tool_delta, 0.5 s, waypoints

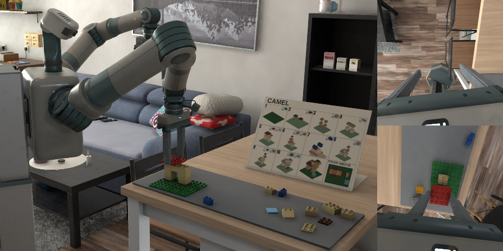R -46 556 1637, 0 100 0, -60 0 -80, 63. L -165 343 2156, 0 100 0, 86 0 -51, 128. Base. Camera 1546, 0 26 97, 100 -1 0

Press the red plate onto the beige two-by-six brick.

R502502511500500500490 L500500500 B500500500
